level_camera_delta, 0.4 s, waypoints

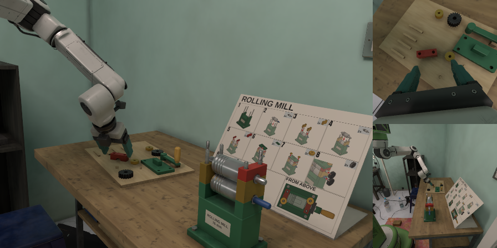R -215 329 982, 14 82 56, 97 0 -25, 77. Base. Camera 393, 1 23 97, 100 -4 0

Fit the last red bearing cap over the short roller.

R497495537500504500493 B500500500
